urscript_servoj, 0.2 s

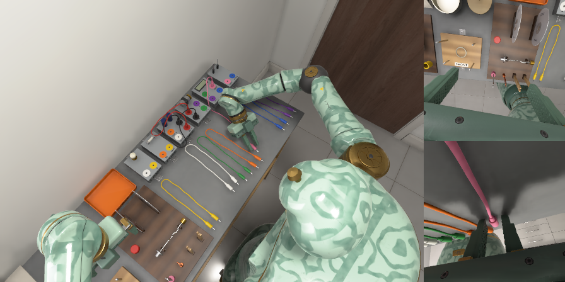R joints 100 41 -115 86 -93 115 8, 405 -240 16, -71 10 -70, -14 -99 0, 24. L joints -4 125 37 111 164 -112 75, 416 329 314, 0 0 -100, 0 -100 0, 110. Torso joints 238. Base. Camera 215 219 974, 30 -34 -89, -74 -67 0
servoj([1.7390, 0.7082, -2.0047, 1.4943, -1.6198, 1.9987, 0.1413]) # right
rq_move(200) # right
servoj([-0.0755, 2.1836, 0.6498, 1.9319, 2.8567, -1.9594, 1.3045]) # left
rq_move(0) # left
set_torso([0.238])
set_base([0.000, 0.000, 0.0000])

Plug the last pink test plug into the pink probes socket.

servoj([1.7381, 0.7088, -2.0043, 1.4944, -1.6225, 1.9935, 0.1450]) # right
rq_move(255) # right
servoj([-0.0762, 2.1834, 0.6498, 1.9303, 2.8570, -1.9601, 1.3035]) # left
set_base([0.000, 0.000, -0.0002])
